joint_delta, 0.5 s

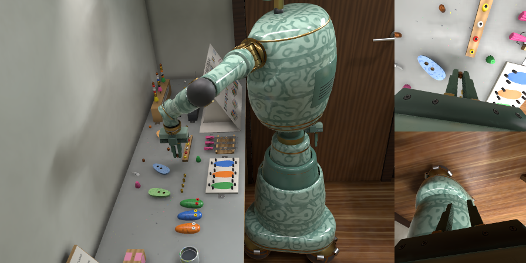R joints 6 36 -79 45 -81 26 -156, 52 -325 470, -23 30 -93, -80 -60 1, 30. L joints 67 107 -98 123 93 -65 -17, 232 498 867, -1 1 -100, -81 -58 0, 11. Torso joints 340. Base. Camera -776 1351 1866, 59 -58 -56, -75 -66 -11

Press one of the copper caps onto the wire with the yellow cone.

R500499501499501501498500 L505372624579560309759489 B500500500
